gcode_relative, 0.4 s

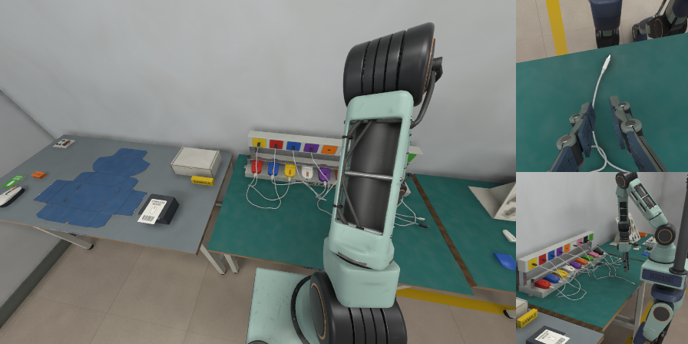R 279 -171 101, -17 -1 -99, -8 100 0, 23. Base. Camera -3 146 770, 64 9 -76, 14 -99 0

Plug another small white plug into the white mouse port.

G91 G1 X-44.6 Y9.7 Z-35.6 A0.0 B0.4 C-26.9 S22.9
